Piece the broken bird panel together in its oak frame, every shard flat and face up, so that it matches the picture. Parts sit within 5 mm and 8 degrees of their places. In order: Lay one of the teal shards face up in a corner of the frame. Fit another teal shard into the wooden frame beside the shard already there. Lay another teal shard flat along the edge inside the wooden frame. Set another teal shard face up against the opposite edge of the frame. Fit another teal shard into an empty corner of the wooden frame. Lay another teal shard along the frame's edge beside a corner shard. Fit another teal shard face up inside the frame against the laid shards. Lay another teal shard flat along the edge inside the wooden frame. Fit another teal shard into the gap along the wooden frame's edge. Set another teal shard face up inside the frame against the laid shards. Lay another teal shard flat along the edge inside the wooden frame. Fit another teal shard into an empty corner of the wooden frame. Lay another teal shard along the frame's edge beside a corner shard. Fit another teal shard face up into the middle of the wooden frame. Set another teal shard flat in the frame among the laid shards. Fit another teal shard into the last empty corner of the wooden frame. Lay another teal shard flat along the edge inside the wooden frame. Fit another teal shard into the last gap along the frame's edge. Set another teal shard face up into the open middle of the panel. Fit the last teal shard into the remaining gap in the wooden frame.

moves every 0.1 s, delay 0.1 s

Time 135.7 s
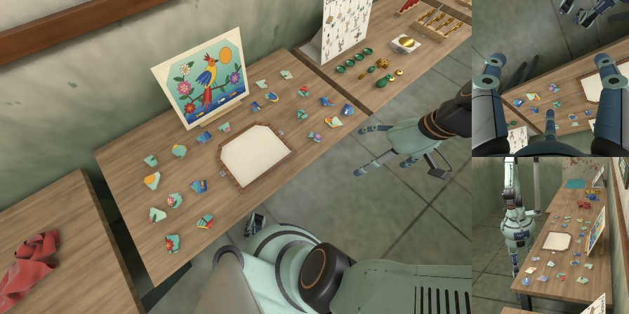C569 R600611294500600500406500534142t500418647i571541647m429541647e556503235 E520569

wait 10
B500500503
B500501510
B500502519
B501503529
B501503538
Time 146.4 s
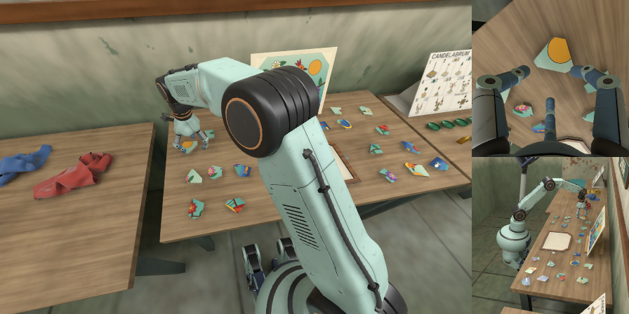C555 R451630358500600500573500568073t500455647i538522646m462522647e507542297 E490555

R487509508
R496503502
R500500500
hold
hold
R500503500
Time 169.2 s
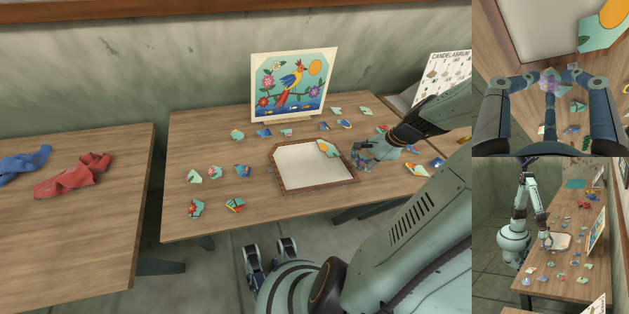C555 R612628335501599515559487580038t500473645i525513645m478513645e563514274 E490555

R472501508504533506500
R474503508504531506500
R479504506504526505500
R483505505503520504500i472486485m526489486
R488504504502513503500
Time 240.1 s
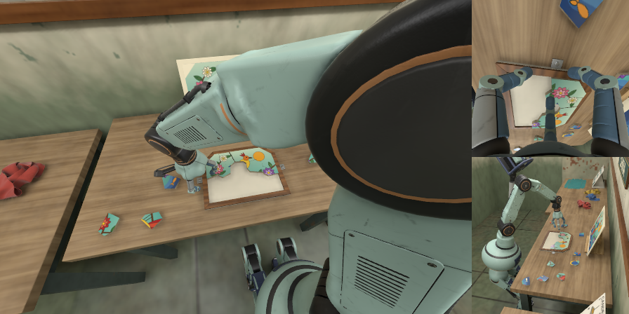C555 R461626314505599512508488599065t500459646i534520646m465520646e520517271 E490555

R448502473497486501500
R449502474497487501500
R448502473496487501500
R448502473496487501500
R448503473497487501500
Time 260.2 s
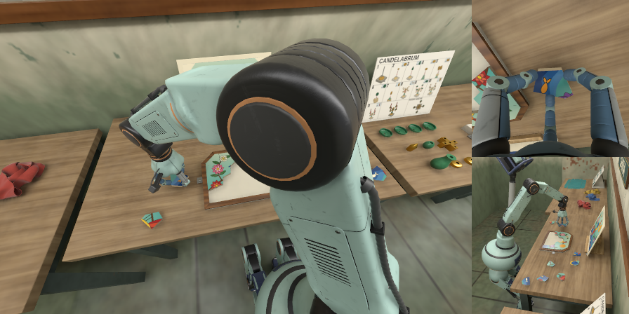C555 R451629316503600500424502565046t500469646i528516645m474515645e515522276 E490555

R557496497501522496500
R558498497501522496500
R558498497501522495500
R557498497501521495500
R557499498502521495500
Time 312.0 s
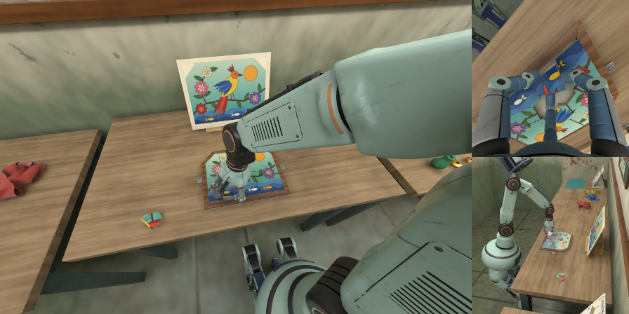C555 R493630307486599494449498586038t500472646i522513645m477513645e542509261 E490555

R500502500501500501500
R500503500502501501500
R500505500
R500507499501500500500
R500506500
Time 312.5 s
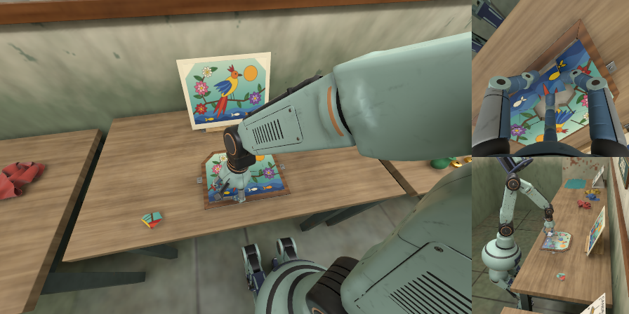C555 R493632307485599496449496586038t500472646i522513645m476513645e541509262 E490555

R500503500t500516493i482489491m519487490
Rt500505498i494496497m507495497
Rt500499500i501500500m499500500
Rt500497500i502502500m498502500
Rt500498500m498501500
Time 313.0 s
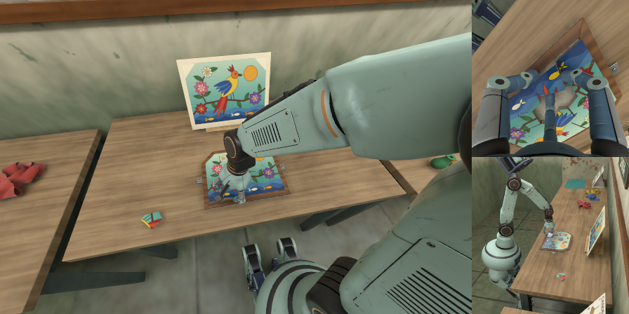C555 R493633307485599496449496586043t500469646i524514645m474514645e541510262 E490555

hold
Rt500501500i502501500
Rt500500501i503501501m498501501
Rt500499501i503502501
Ri503501501m498502501
Rt500498500
Rm499501500
R498501499500497500500t500498500
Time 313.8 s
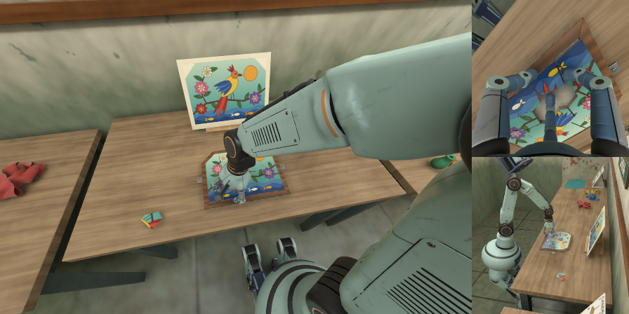C555 R493633307485599496449496586050t500467646i528516646m472517646e541510262 E490555

R496500498500495500500
R496500498500495500500
R496501498500495500500
R496500499500495500500
R497500499500496500500
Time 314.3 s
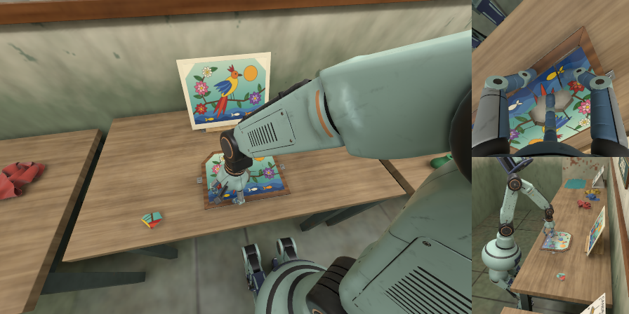C555 R491633306486599495441496581051t500466646i528516646m471517646e540510263 E490555

R498500499t500501500
R499500500500499501500
hold
hold
R501494500
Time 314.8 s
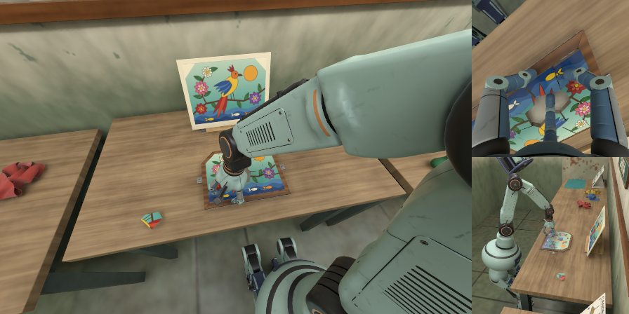C555 R490633306485599494440496580050t500467646i528516646m471517646e540510263 E490555

R503489501t500493500i506504500m495503500
R507490504
R513493508501499499500t500495500
R524494515501497499500m498501500
R534494521501497499500
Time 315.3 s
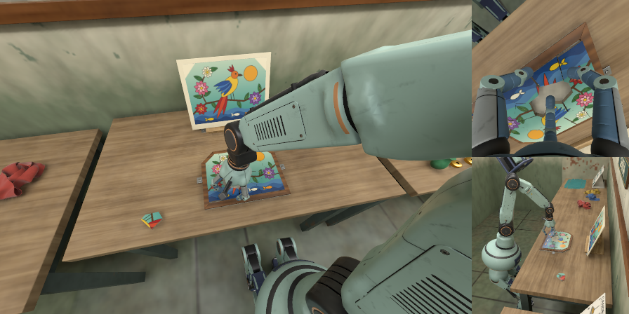C555 R497629309486599495438495578063t500460646i534520646m466520646e543509260 E490555

R544494527501496498500
R548495530501495498500
R552497533501495498500
R552499533502496497500
R552500532502496497500
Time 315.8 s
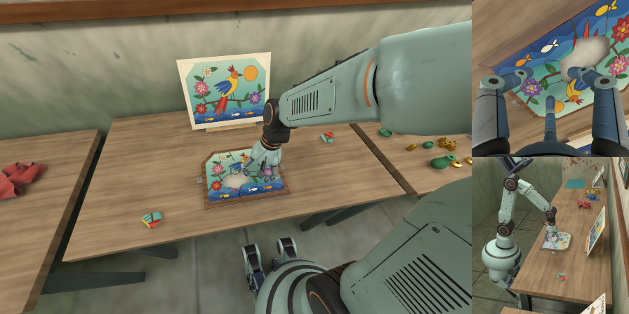C555 R523626326489599496432495573063t500460646i534520646m466520646e545509263 E490555

R551500532502495497500
R552501533501495497500
R553501533501495497500
R551502532502495497500
R552502533502495497500
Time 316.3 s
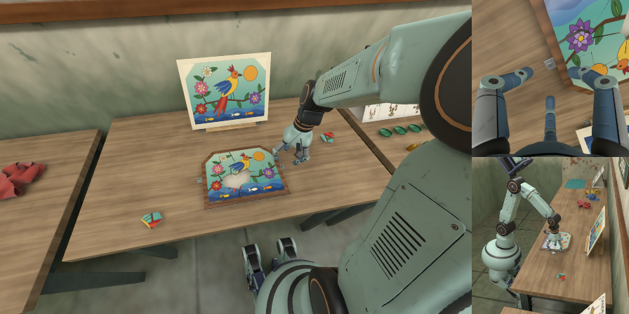C555 R551627343493600497425496566063t500460646i534520646m466520646e549514275 E490555

R552502533501496497500
R552503533501496497500
R553504533502495497500
R551504532502495498500
R549506531502495498500
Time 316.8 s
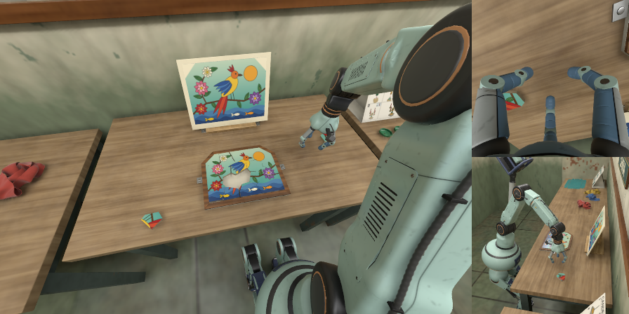C555 R580628361496600499419498559063t500460646i534520646m466520646e558523290 E490555

R548509530501495497500
R541509526501496497500
R532508520
R520506513501499499500
R512505508501499499500
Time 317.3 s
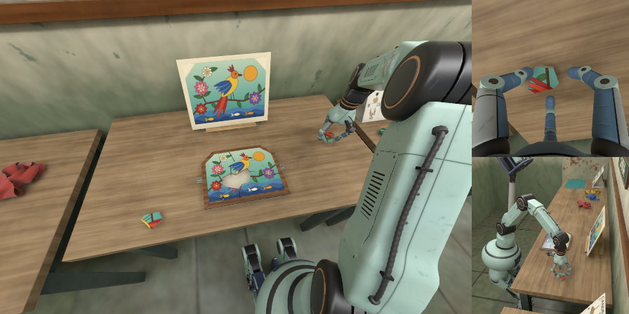C555 R599632373499600499416500554063t500460646i534520646m466520646e568534301 E490555

hold
R501500501
hold
hold
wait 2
R500507500
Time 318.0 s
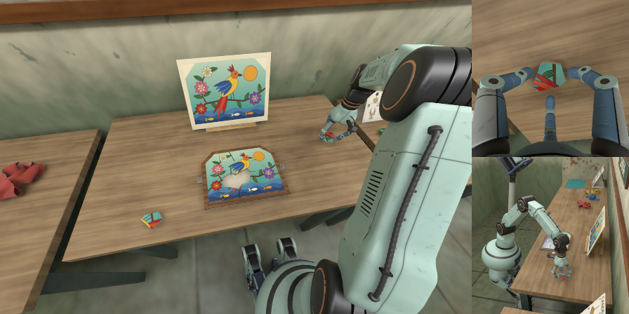C555 R601632374500600500416500554063t500460646i534520646m466520646e569534302 E490555

R500513500t500506500i495497500m505497500
R500513500t500502500i497498500m502499500
R500509500t500510498i488493497m512493497
Rt500505500i496498500m504498500
R500502499i497498501m503498501
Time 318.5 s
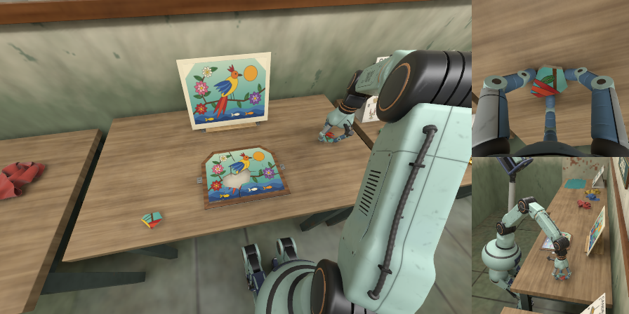C555 R601637374500600500416500554049t500467646i528516646m472516646e569536303 E490555

Rt500505499i493495499m506496499
Rt500514495i482489492m518489493
Rt500523490i472483485m528484485
R500502500
R500500500
R500491500i474483486m526485487
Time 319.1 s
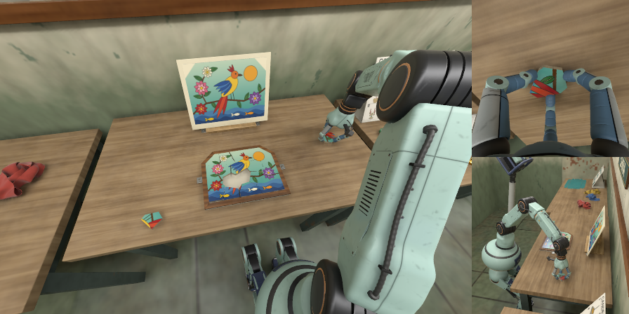C555 R601637374500600500416500554046t500469646i526516645m474515645e569536303 E490555

R499482500
R493484497500502500500
R486491492500505500500
R474494487499509501500
R463493481499513502500
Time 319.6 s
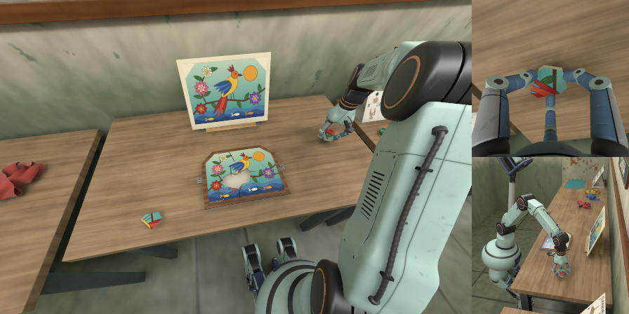C555 R594631371499600500420500560046t500469646i526516645m474516645e565531299 E490555

R452493476499516503500
R446494472499519503500
R445496472498519503500
R445497472498519503500
R444497471498520503500
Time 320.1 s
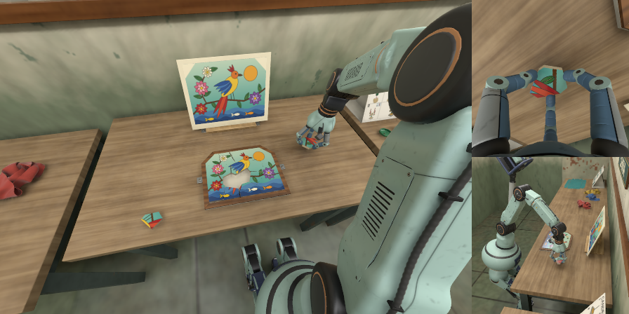C555 R566628356495600499445498583046t500469646i526516645m474516645e554519285 E490555

R443498471498520503500
R444499472497519503500
R444499472497519503500i475482486m525484487
R444498472497519503500
R444498471497519504500
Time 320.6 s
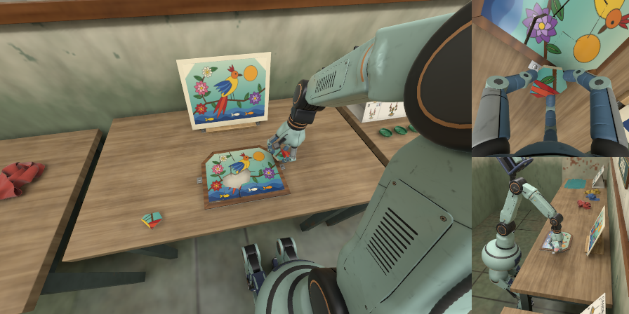C555 R535628340490599498479500598046t500469646i526516645m474515645e546513273 E490555

R444500471497519504500
R444501472497519503500
R445502473496519503500
R447503473496518503500
R455504477497515503500
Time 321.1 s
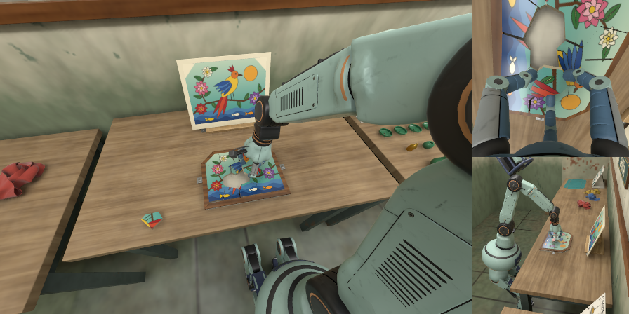C555 R505628324485599497515505599046t500468646i526516645m474515645e542511266 E490555

R466504484498511503500
R477504489498508502500
R487503494498504501500
R494501497499502501500
hold
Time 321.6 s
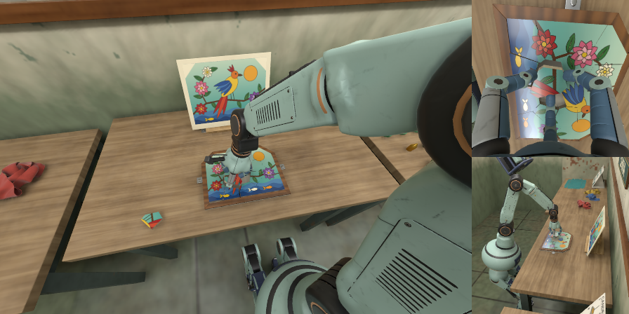C555 R494630319482598497527508596046t500468646i526516645m474515645e540511266 E490555

hold
hold
R500501500500500501500
R500503500
R500506500
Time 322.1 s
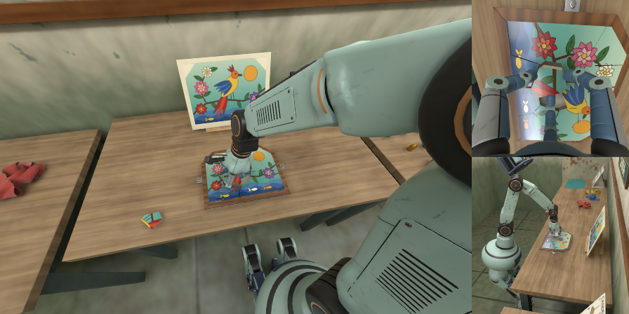C555 R494631319481598497528509596046t500468646i526516645m474515645e540511266 E490555

R500508500
R500506500
R500504500t500516494i481485490m519487491
Rt500506499i493495498m507495498
Rt500499500i501501500m499501500
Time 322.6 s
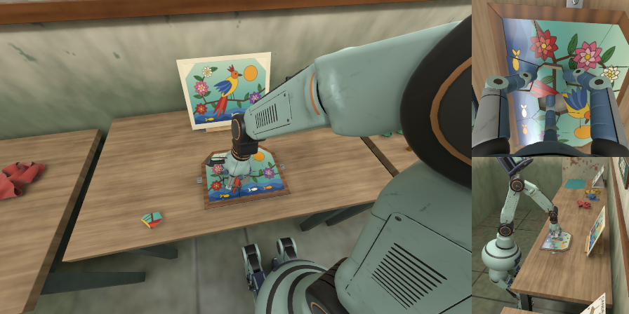C555 R494633319481598497527509596046t500467646i527515646m474515645e539512268 E490555

Rt500498500i502502500m498502500
hold
hold
hold
Rt500499500
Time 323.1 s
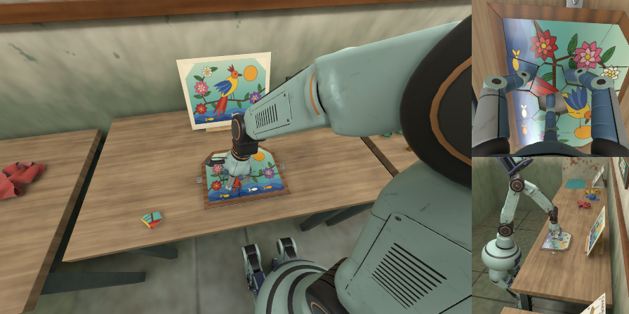C555 R494633319481598497527509596051t500466646i529517646m472517646e539512268 E490555

hold
hold
R498500499500497500500
R497500498500495500500
R497500498500496500500t500501500i501500500m499501500
R498500498500497500500
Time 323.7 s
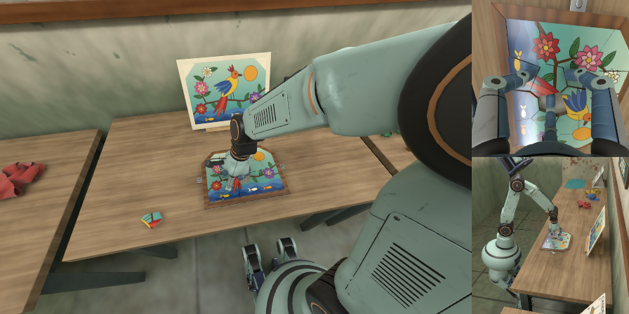C555 R493633318481598496523509597052t500465646i529517646m471517646e539512268 E490555

R498500499500498500500m499500500
hold
hold
hold
R501492500
R501485500500499500500m501499500
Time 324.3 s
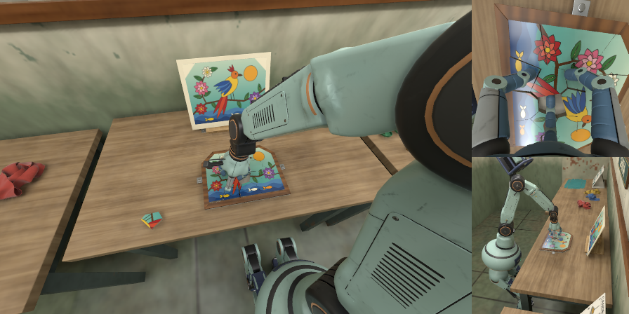C555 R492633318481598495521509597053t500466646i529517646m470518646e539512268 E490555

R496486498501496500500
R487492494502492500500i501501501m500500501
R476493488503485499500t500499501m499500501
R466492482504478498500i501501501
R457495476505473497500i501500500m499500500
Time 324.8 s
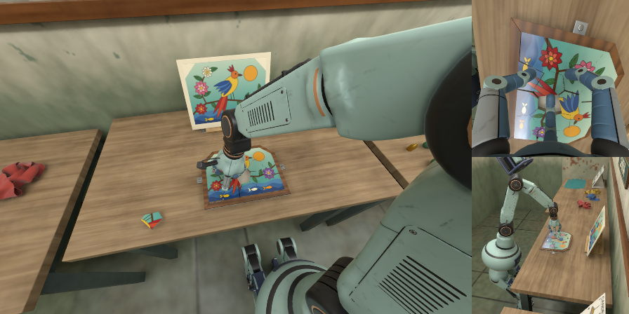C555 R485627314483598496504505600054t500465646i530518646m470518646e539511265 E490555

R451498473505469497500t500499500
R449500473505468497500
R449502473504467497500
R449503472504467497500
R449504472503467497500
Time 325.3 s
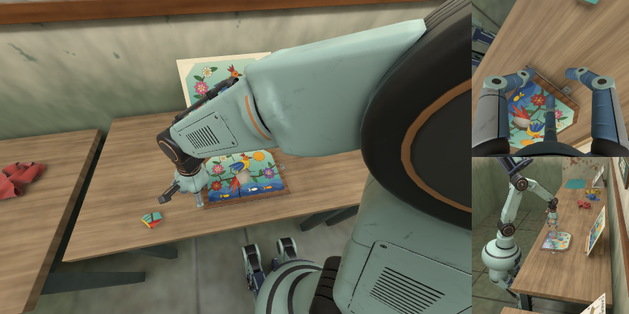C555 R459626300492600498447497585056t500464647i531518646m469518646e524515267 E490555

R450506473502468497500
R452508474502469497500
R460510478501474497500
R469510483501480498500
R480509490500487499500
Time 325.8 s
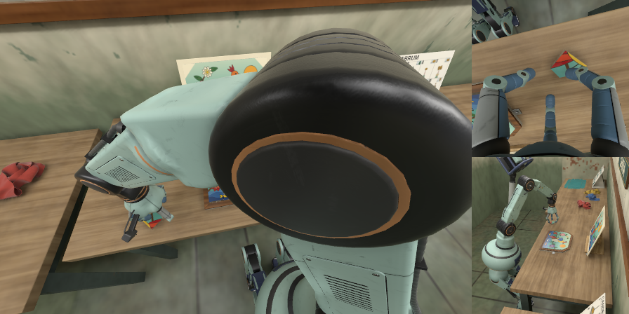C555 R435630286500600500410500544056t500464647i531518646m469518646e505523267 E490555

R488506494500492500500
R495503497
hold
hold
hold
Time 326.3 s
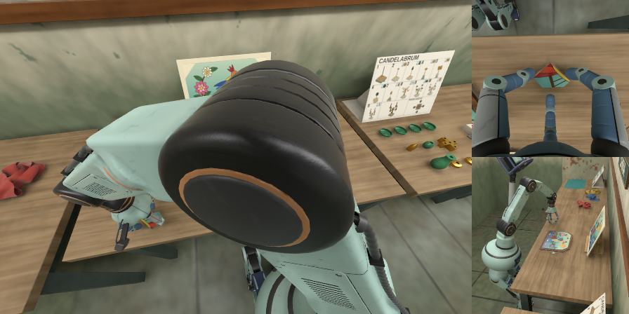C555 R430633283500600500406500535056t500464647i531518646m469518646e502525267 E490555

R500506501
R500512501t500506500i495497500m505497500
R500513500t500502500i498499500m503499500
R500509500t500510497i488493496m512493496
R501505500t500505500i496498500m504498500
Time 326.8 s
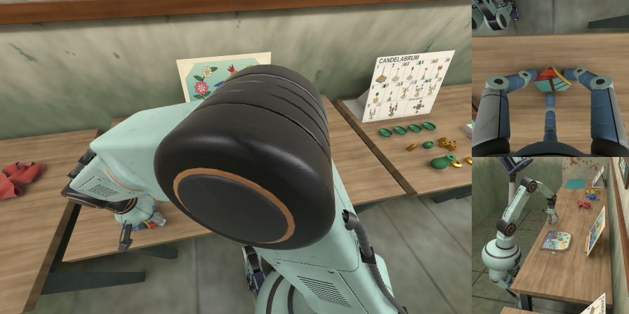C555 R430637284500600500406500535049t500467647i528516646m473516646e500526268 E490555

Rm502498501
Rt500506499i492496498m508495498
Rt500514494i481488491m519488491
Rt500522490i472484484m527484484
Ri474485485
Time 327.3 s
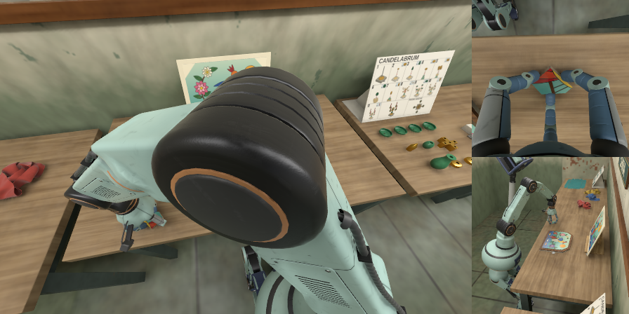C555 R430637284500600500406500535039t500472646i524513645m477514646e500526268 E490555

R500499500
R500491500t500520491i475486486
R501482500
R505484502499504500500
R510490506499509500500
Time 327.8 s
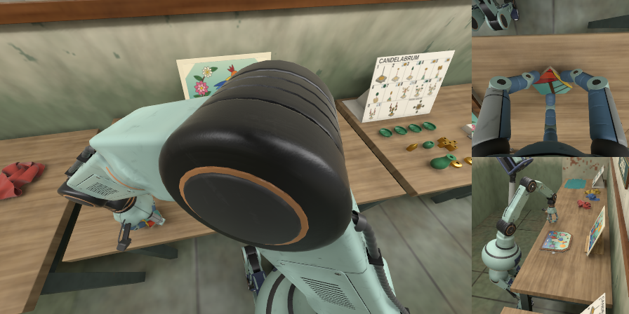C555 R431632284500600500407500537039t500472646i524513645m477514645e503524267 E490555

R520493511500515500500
R530492516500522500500
R538492520500528499500
R542494522500532499500
R543497522500534499500i474487486
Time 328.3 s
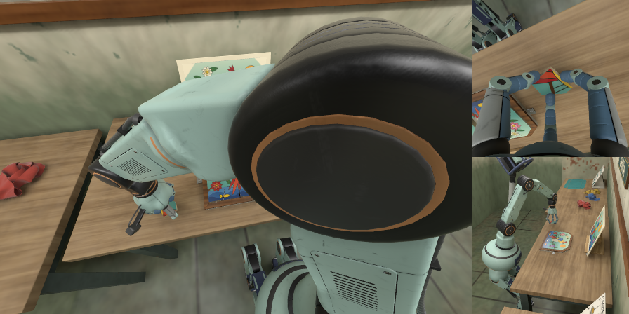C555 R448628293500600499432500573039t500472646i524513645m477514645e516518268 E490555

R544498522500534499500
R544499523501534499500
R544499523501533499500
R543499523500533499500
R543500523500533499500
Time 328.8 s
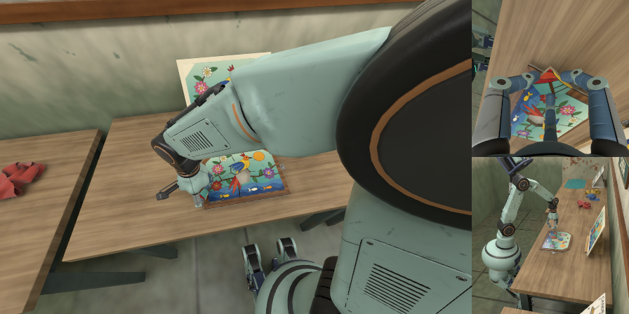C555 R472628306500600499490501599039t500472645i523513645m477514645e530513268 E490555

R544500523500534499500
R543501522501533499500
R543503522501532498500
R540504522500531499500
R534506518500527499500
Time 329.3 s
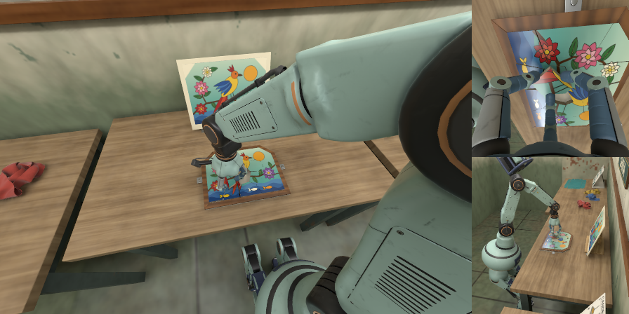C555 R495629318500600499551501586039t500472645i523513645m477514645e538511267 E490555

R526506514501520499500
R517505509501513499500
R510504505500507499500
R505502502500503499500
hold
